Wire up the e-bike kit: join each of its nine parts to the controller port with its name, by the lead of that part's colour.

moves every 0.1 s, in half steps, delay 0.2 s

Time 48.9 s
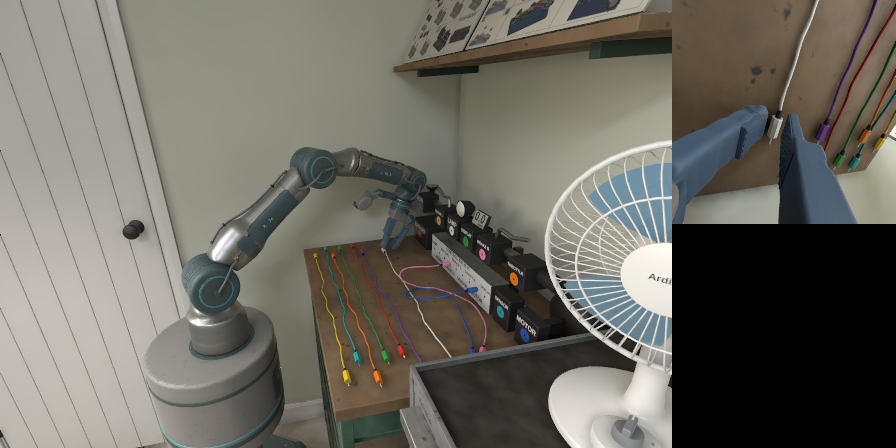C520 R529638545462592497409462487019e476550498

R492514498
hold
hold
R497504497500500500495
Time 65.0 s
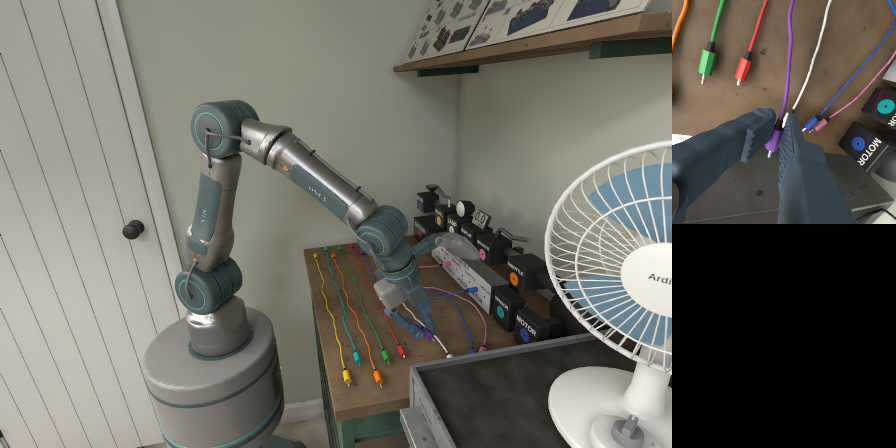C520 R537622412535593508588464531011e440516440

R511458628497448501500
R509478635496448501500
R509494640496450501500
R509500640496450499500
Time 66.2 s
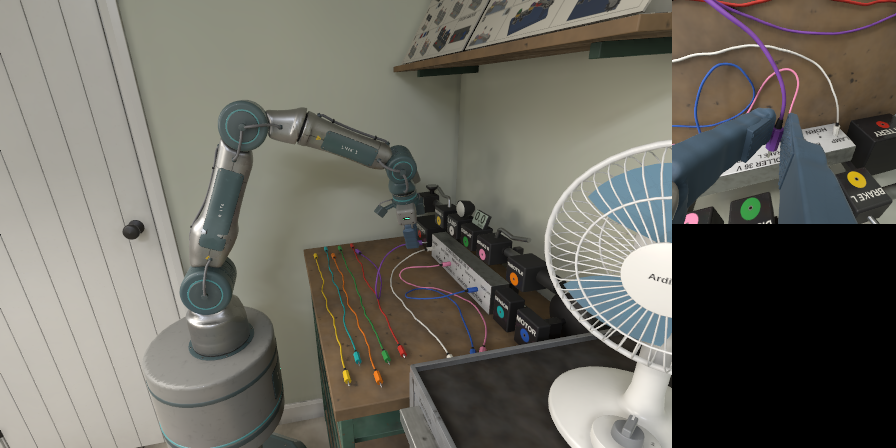C520 R544610493516595525513473595011e444516460

R532558603499464496500
R542586571501476498500
R545594536
R539584515
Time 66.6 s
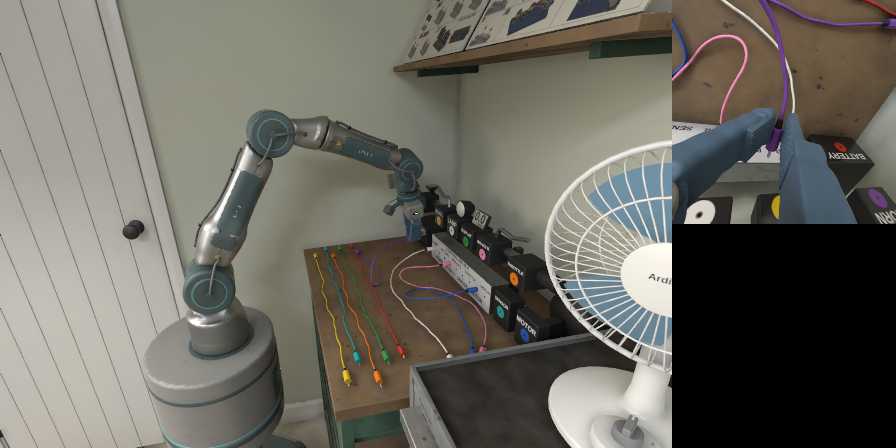C520 R549619516511596527484475595011e455523470

R530562504503500499500
R523540501
R511518499
R503506499
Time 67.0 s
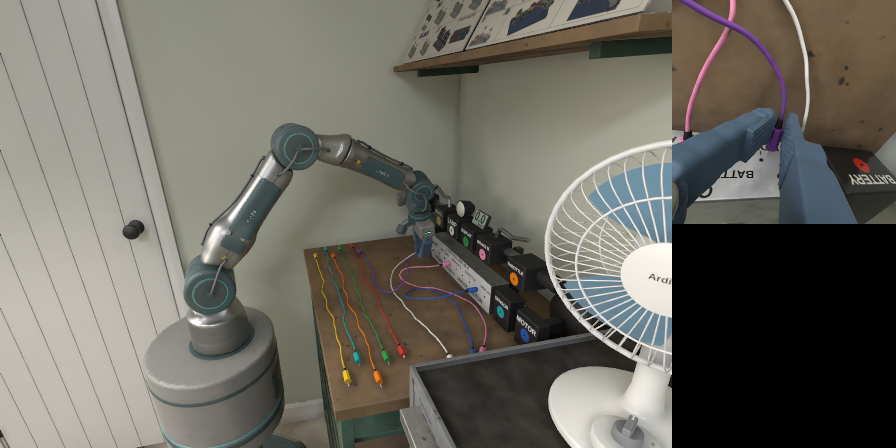C520 R556634520510596528481474595011e468532474

hold
hold
hold
hold
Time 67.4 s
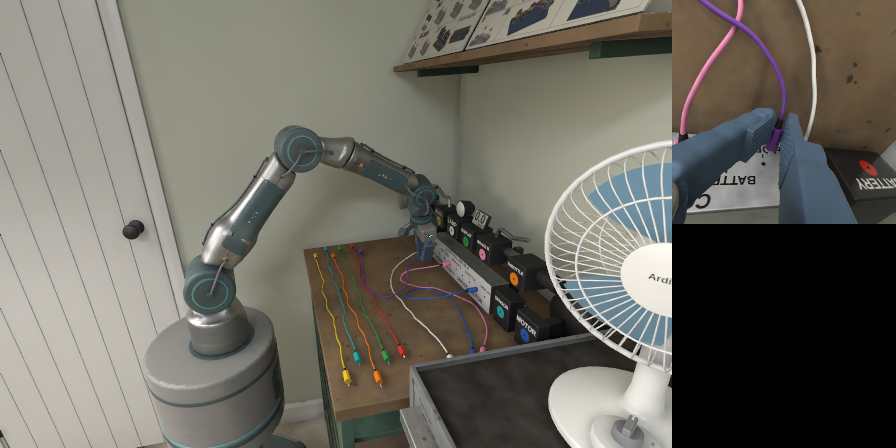C520 R558636520510595528481474595011e470533475

R497498495
hold
hold
hold
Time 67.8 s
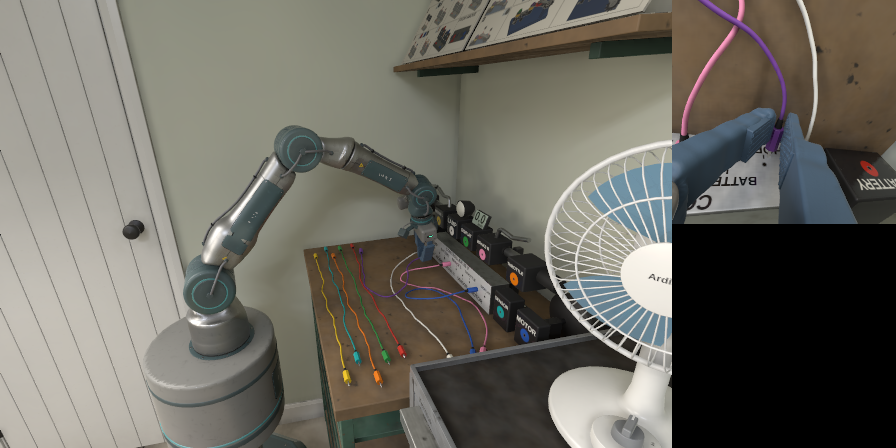C520 R558637520510595528481474595011e470533475

R501496498500498500500
R505494497499498502500
R509494499499498502500
R508496501
R508498501
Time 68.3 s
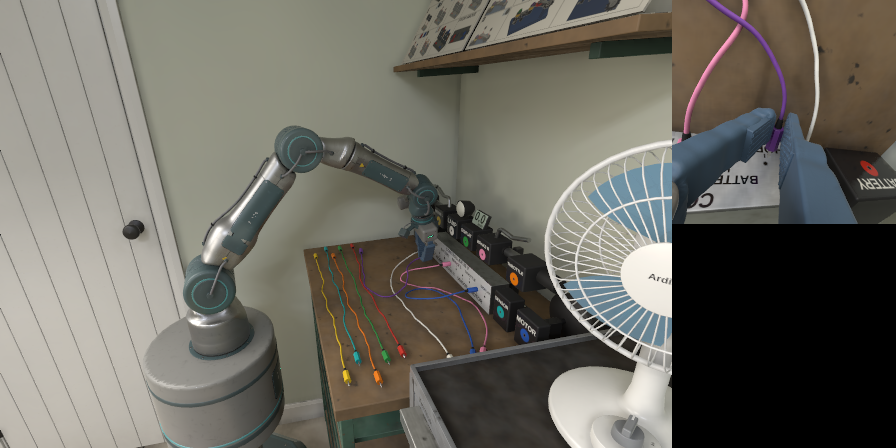C520 R559636520509595528480474594011e470534475

R508496501
R508496501
R504494499
R504492499
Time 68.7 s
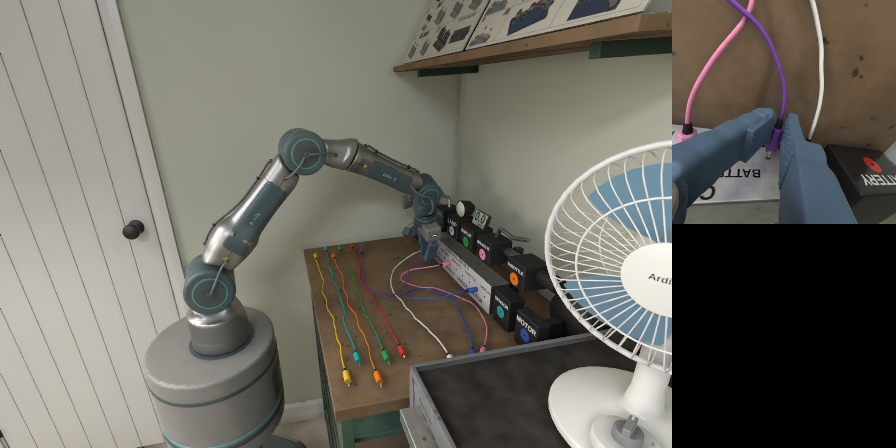C520 R561636520509596528480474594011e472535475

R506490500
R508492501
R508494501
R506494500
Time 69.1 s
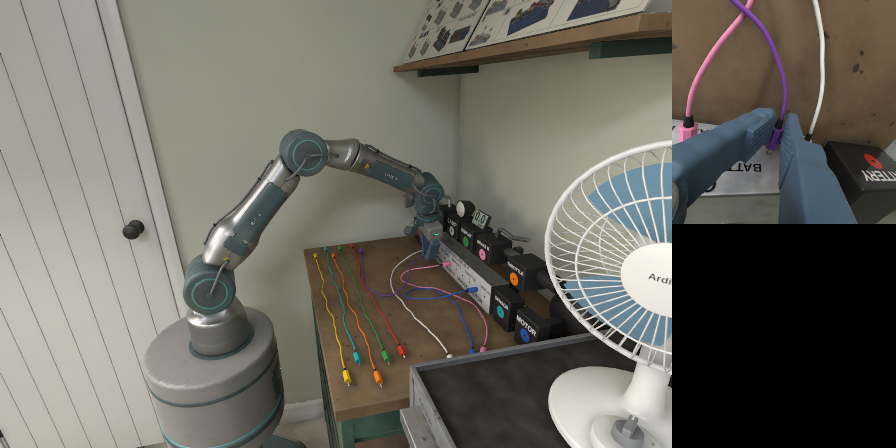C520 R562636520508596528480474594011e473536475

hold
hold
R498498499500500500500
hold
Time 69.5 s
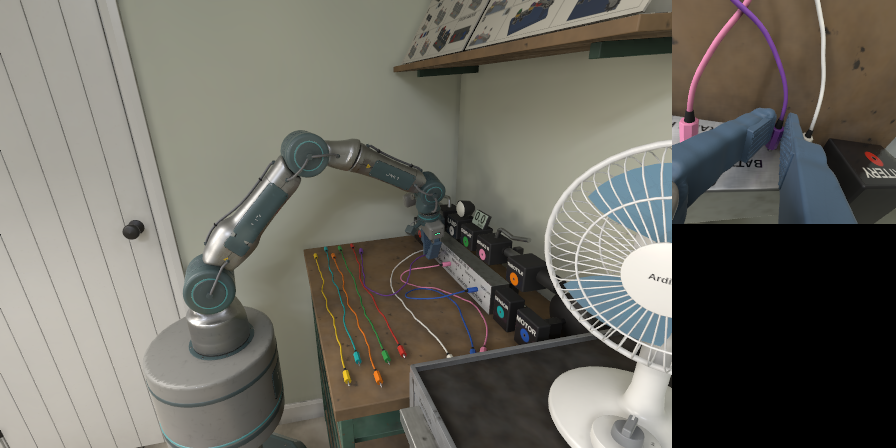C520 R563635520508596528480474594011e474537475

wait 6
R498496499500500500506
hold
hold
hold
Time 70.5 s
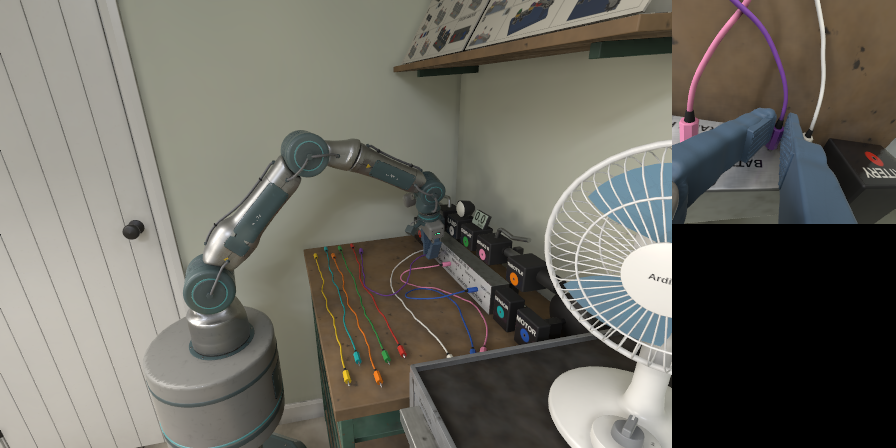C520 R563635520508596528480474594012e474537475

R498500499501502498500
R501508503504506487500
R503512505504510480500
R499508502503510484500
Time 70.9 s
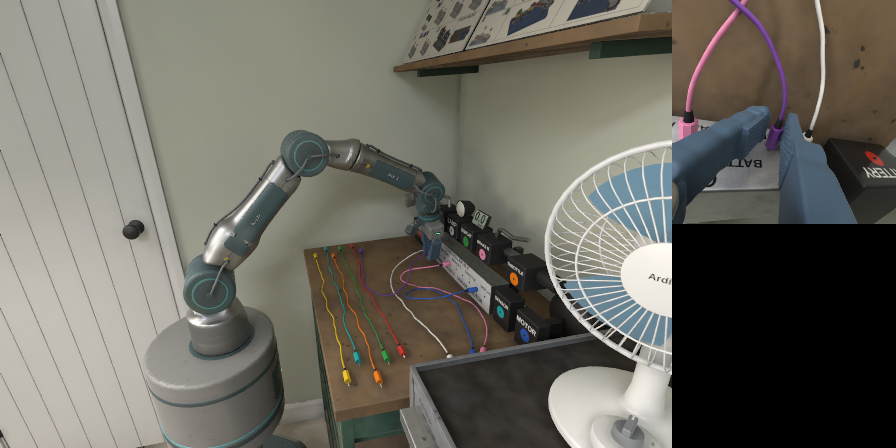C520 R563635521510595528481474595017e473536475

hold
R499500497
R499498497501500498500
R499498497501500498483
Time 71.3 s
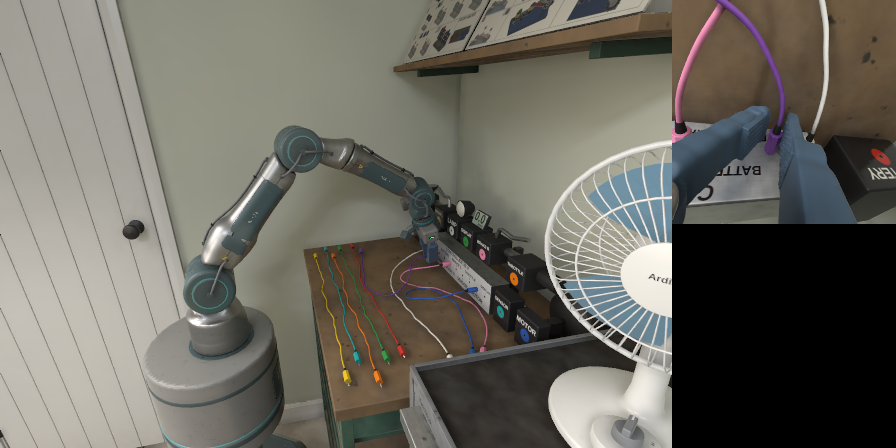C520 R563637521520594529483474595017e470533475

hold
hold
hold
hold
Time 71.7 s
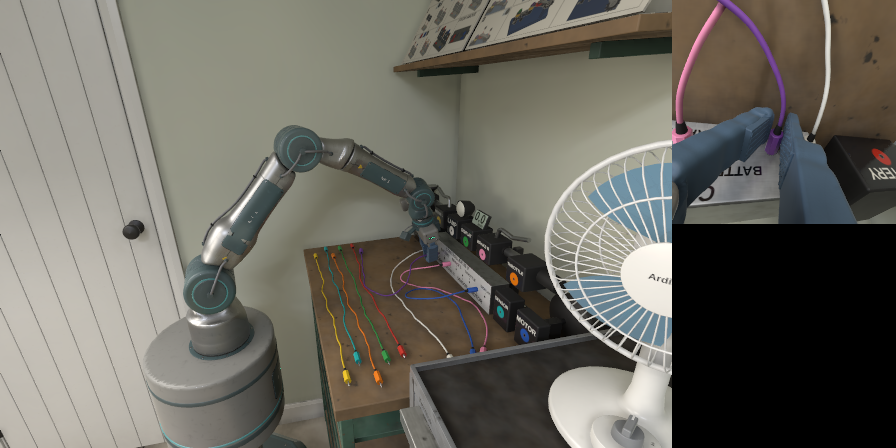C520 R563638521520593529483474595012e470533475

R501496498
R504496499
R511496499499500502500
R516496501499500502500
R518494502499500502500
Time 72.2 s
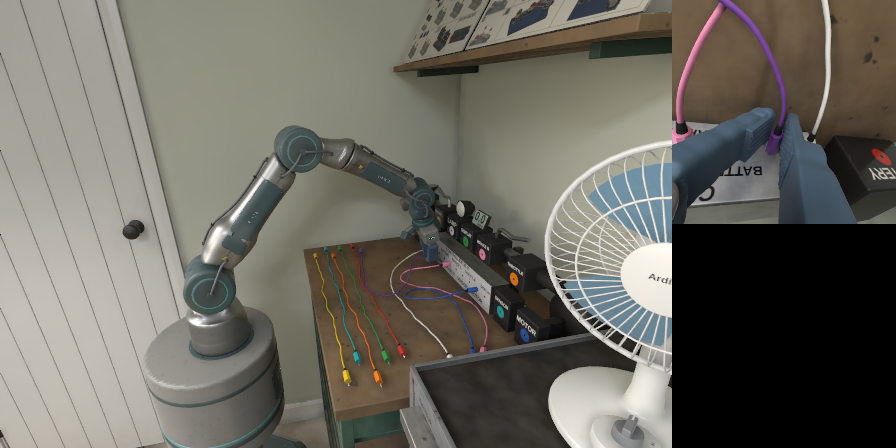C520 R563638521520593529483474595012e470533475

R516494501499500502500
R513494500501500504500
hold
R511494499499500502500
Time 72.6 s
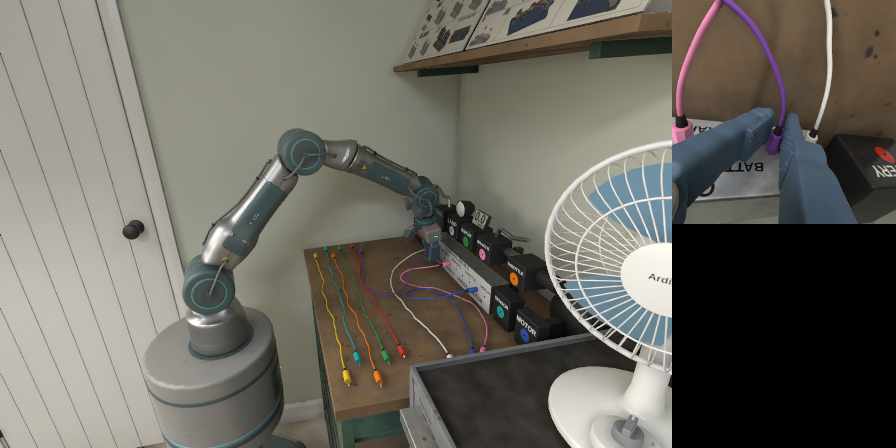C520 R565637521517594528484474595012e472536476

hold
hold
R511494499501500496500
R515494501502500492500
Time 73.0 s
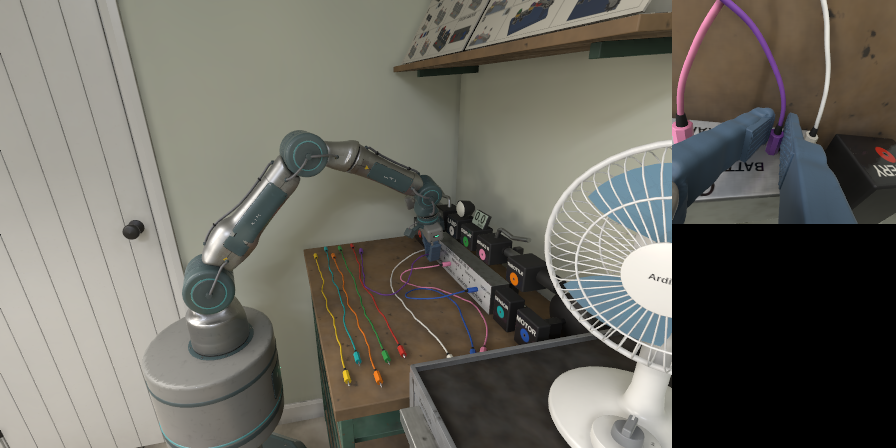C520 R565637521514595528485474595012e474537476

R516494501503498490500
R516494501502498494500
R516492501500500500500
R516492501499500504500
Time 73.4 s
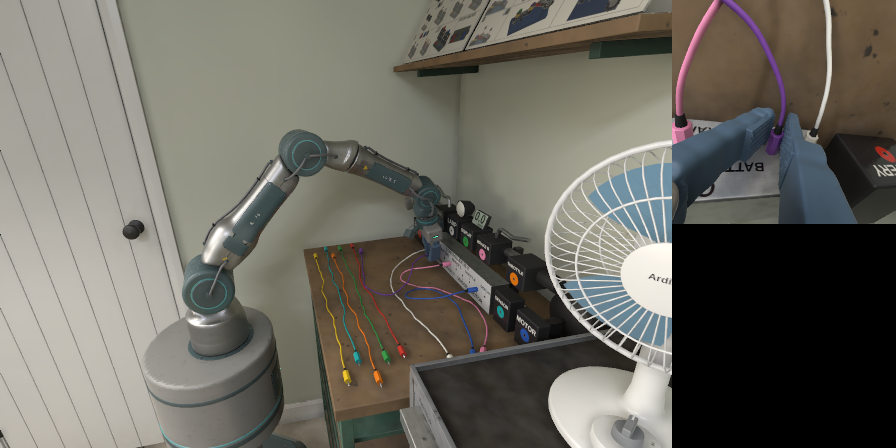C520 R565637521516594529484474595012e473536476

R517492499499500504500
R515492499499500504500
hold
hold
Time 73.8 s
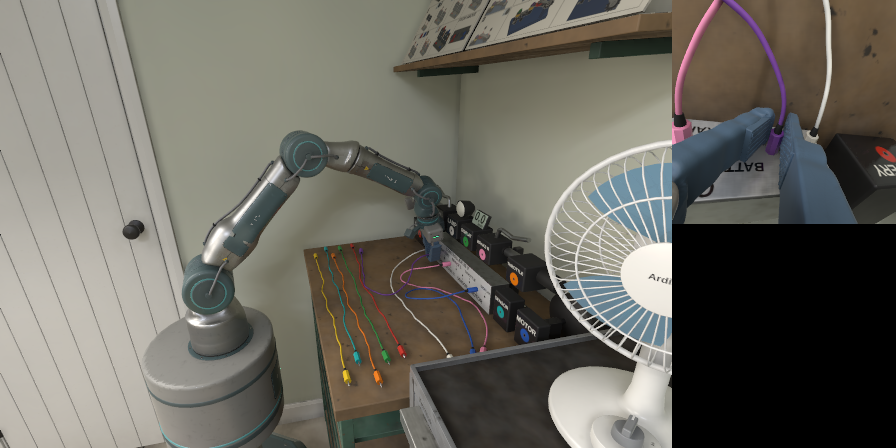C520 R565638521515595529485473595012e474537476

hold
R506492500499500502500
R501496498500500500510
R499496497500498500504
